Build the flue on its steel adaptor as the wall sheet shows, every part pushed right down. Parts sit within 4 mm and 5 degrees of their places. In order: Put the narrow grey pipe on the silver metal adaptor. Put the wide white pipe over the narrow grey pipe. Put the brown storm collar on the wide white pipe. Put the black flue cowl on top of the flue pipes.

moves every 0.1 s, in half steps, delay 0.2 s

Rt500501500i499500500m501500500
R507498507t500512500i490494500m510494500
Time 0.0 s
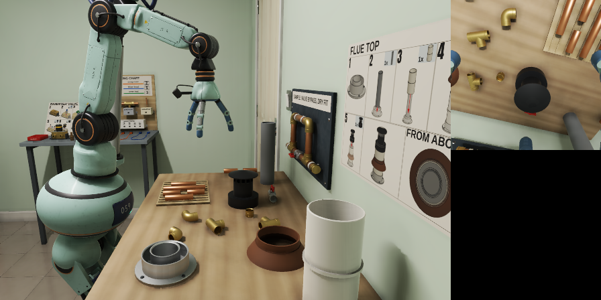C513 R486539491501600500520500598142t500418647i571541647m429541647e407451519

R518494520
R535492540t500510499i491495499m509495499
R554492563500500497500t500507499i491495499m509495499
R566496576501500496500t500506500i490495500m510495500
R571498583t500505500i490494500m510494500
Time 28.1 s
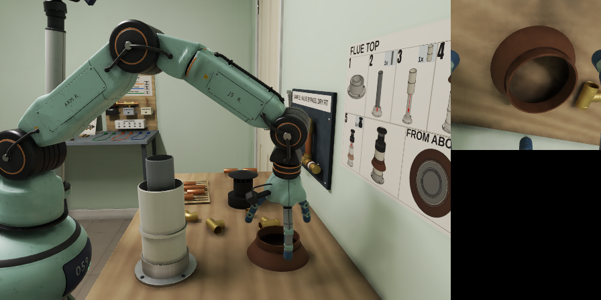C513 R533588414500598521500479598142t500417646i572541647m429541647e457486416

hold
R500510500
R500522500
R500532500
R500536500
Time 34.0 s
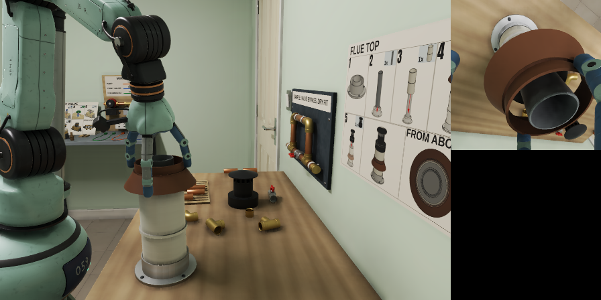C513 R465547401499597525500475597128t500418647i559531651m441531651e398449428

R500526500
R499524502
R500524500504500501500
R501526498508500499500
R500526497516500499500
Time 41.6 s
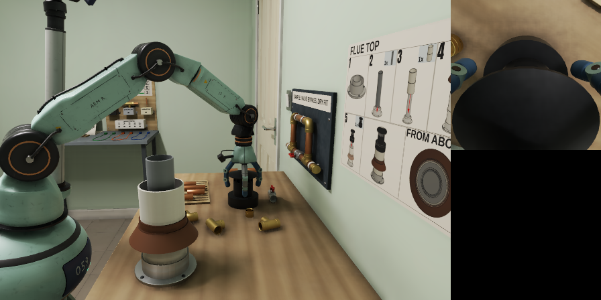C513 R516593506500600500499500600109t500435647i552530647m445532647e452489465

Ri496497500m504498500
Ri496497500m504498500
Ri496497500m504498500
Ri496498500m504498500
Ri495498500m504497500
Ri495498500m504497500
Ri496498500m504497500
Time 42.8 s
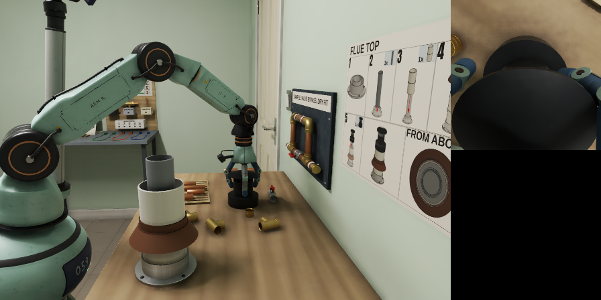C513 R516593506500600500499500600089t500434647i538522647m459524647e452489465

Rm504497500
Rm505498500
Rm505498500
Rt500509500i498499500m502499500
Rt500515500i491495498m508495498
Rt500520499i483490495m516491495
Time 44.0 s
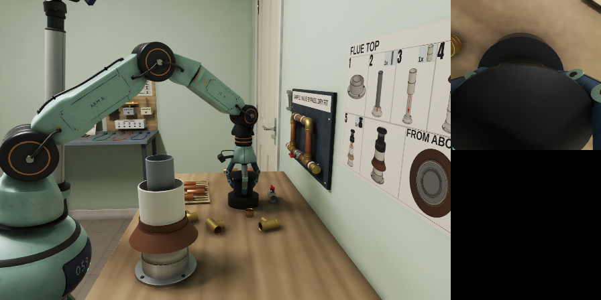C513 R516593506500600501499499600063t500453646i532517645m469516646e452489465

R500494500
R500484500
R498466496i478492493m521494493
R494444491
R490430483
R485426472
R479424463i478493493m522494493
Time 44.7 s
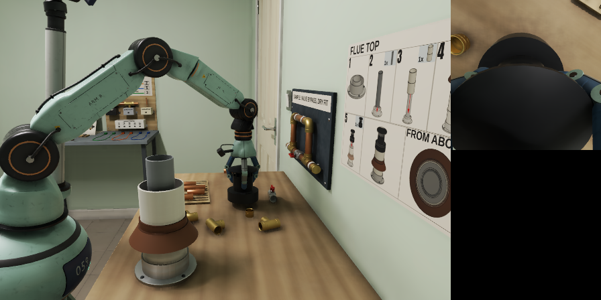C513 R516586505500600501499499600063t500453646i532518646m469517646e449485463

R475426455
R471428448
R466430437i477493493m523495493
R461430431
R458434424m523495492
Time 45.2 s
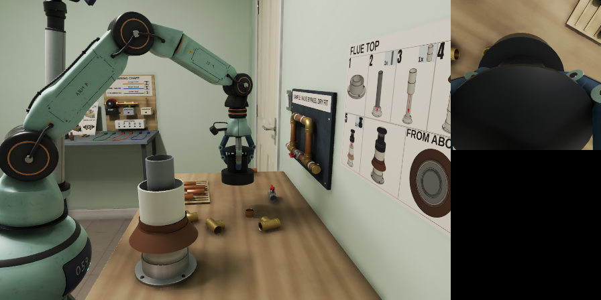C513 R510566495500600501499499600063t500454646i531518646m469517646e440471454

R457436423i477493492
R457438423t500504500i476493492
R455438422
R455440422m524495492
R456440420i476493492
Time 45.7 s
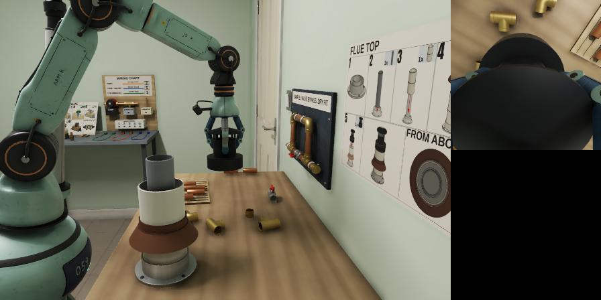C513 R499548475501600501499499600063t500454646i531519646m469518646e423458441

R456442420t500503500
R455444419i476494492
R454448416
R454454413
R452460412m524496492
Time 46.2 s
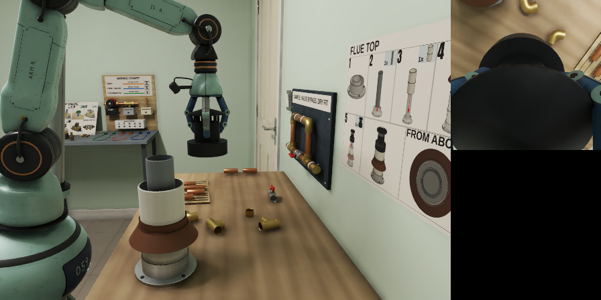C513 R487532453501600501499499600063t500454646i531519646m469518646e405451431

R453466415
R455478419t500502500
R458488421
R458496418i476494492
R458500424
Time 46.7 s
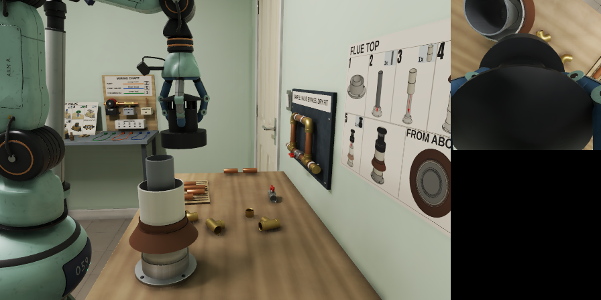C513 R475523430501600501499499600063t500454646i531519646m469518646e388448429

R468502441
R481502462
R493500483m524496492
hold
Rt500501500i476494492
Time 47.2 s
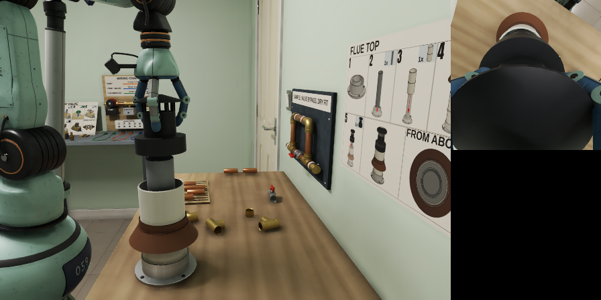C513 R465523412500600501499499600063t500454646i531520646m469518646e381448432

hold
R500506500
R498522496503500500500t500502500i475494492
R496534495504500501500
R500538497
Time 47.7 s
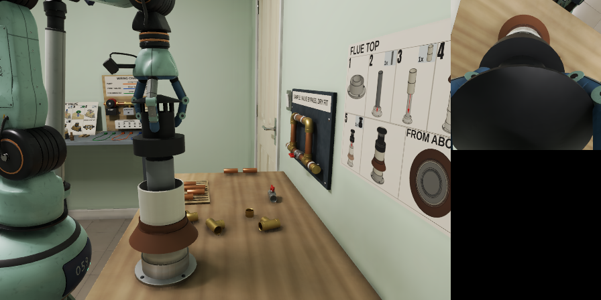C513 R465523412500600500499500600063t500453646i531520646m469518646e382448432

R500538500i476494492
R500538500
R500536500
R500536500
R500534500
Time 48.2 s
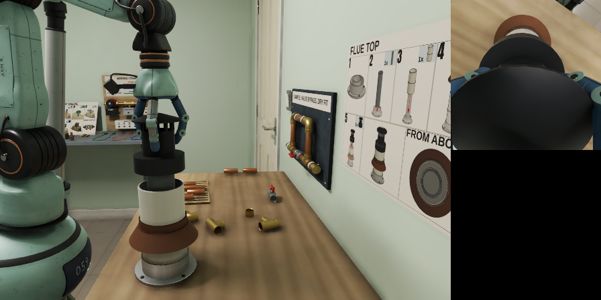C513 R465533411500600502499498600063t500453646i530520646m469518646e384448432

R500530500i476493492
R500528500
R497530500
R500526500
R500518500m524497492
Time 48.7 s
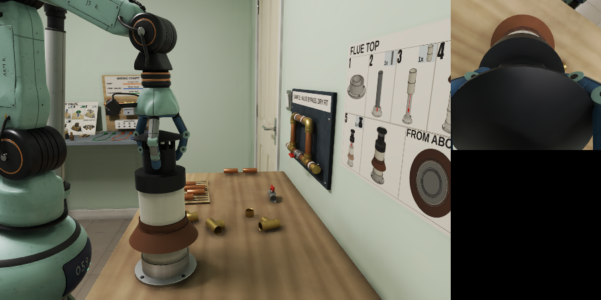C513 R465543411500600502499498600063t500453646i530520646m469518646e387448431

R500510500
Ri477494492
Ri478494493
R500504500500500500500
hold
hold
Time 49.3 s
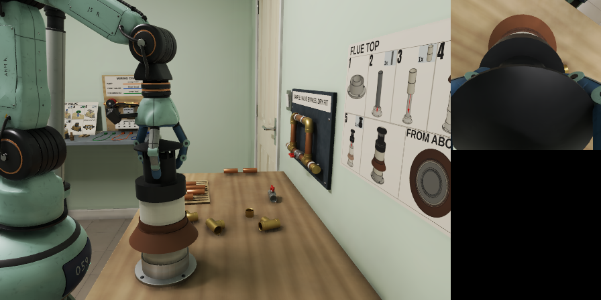C513 R465547411500600502499498600063t500453646i530520646m469518646e389448431

R500502500500500500500t500501500i486496496m514496496
R500500500t500501500i497499500m503500500
R500498500t500498500i501501500m499501500
Rt500496500i503502500m497502500
R500498500t500492500i510505500m491506500
R500496500t500479500i524512500m477514500
R500494500t500469499i530516500m470517500
R500492500t500480500i523512500m476514500
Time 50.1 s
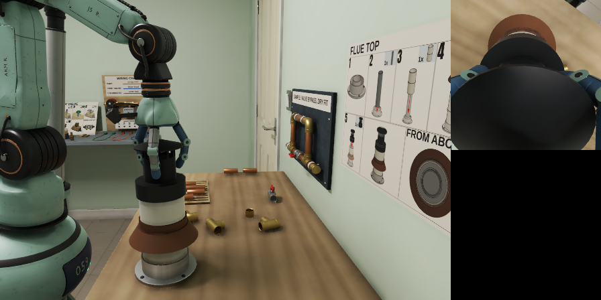C513 R465546411500600503499497600078t500447646i538524646m462522646e388448431

R500486500t500493499
R500482500t500502501
R500476500
R500466500t500501500i501500500
R500446500
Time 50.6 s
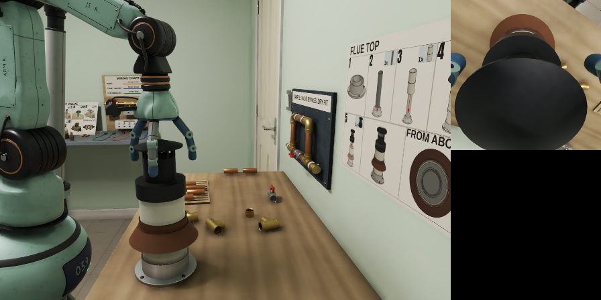C513 R465543411500600502499498600135t500424647i565538647m434538647e387448431

R500430500
R499422502
R494424501
R483434503
R471450506
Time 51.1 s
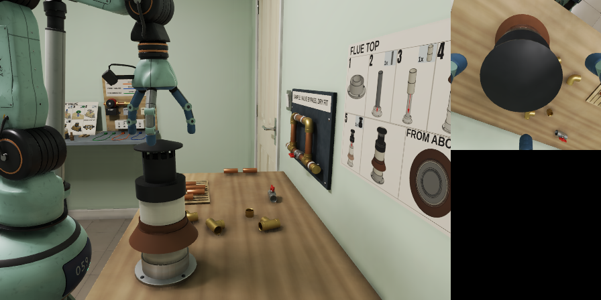C513 R465526411500600502499498600135t500425646i565538647m434538647e382448432

R454468509
R443480511
R449488510
R464494509
R482498504
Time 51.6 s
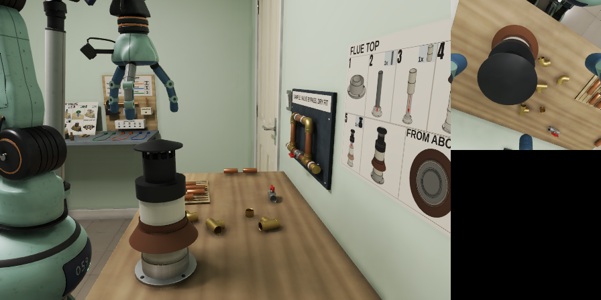C513 R454515413501600502499498600135t500425646i565538647m434538647e371449436

R494500501
hold
hold
hold
hold
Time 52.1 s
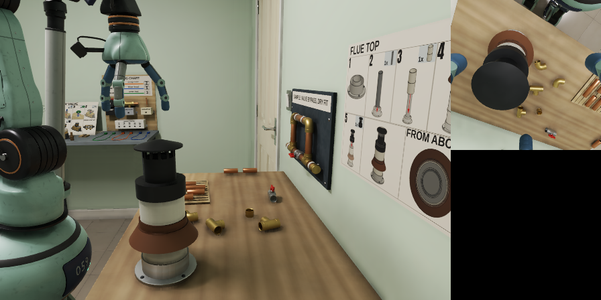C513 R450515414500600502499498600135t500425646i565538647m434538647e367450437

hold
hold
hold
hold
hold
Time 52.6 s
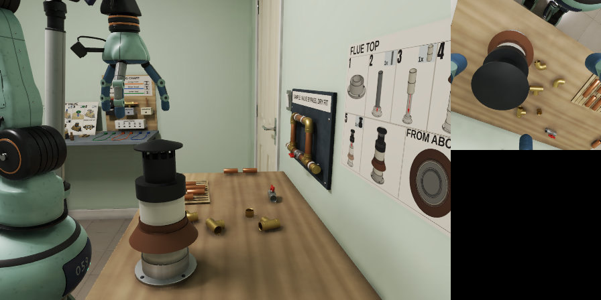C513 R450515414500600503499497600135t500425646i565538647m434538647e367450437

done
